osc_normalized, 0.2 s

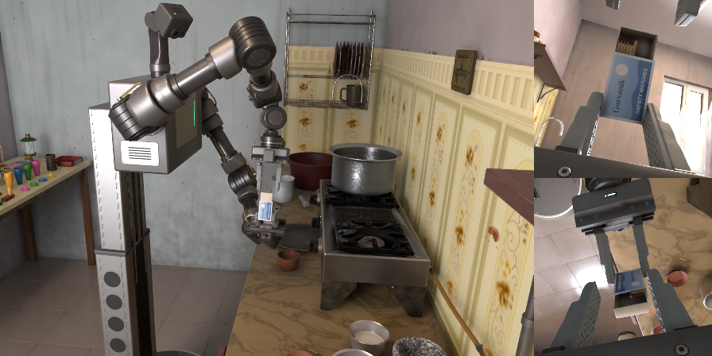R 423 -111 1180, -2 -20 -98, 100 -1 -2, 46. L 422 -155 1095, 1 -77 64, -100 1 2, 39. Base. Camera 598 -1402 1611, -13 95 -30, 99 15 2

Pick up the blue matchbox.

[0.003, -0.022, -0.042, 0.000, 0.000, 0.000, 0.86, 0.000, 0.000, 0.000, 0.000, 0.000, 0.000, 0.33, 0.000, 0.000, 0.000]
